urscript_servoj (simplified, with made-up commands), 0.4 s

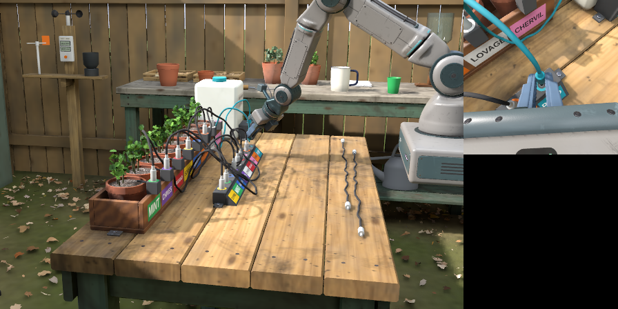R joints 5 52 -18 107 6 -20 16, 646 -253 81, 58 -40 -71, -56 -83 2, 12. Torso joints 600. Base. Camera 325 1576 487, 20 -95 -25, -98 -21 1
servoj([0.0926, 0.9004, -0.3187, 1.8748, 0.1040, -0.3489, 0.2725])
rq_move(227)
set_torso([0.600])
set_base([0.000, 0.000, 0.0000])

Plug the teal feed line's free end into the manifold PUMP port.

servoj([0.0910, 0.9399, -0.3161, 1.8792, 0.1165, -0.4157, 0.2793])
rq_move(255)
set_base([0.000, 0.000, -0.0003])
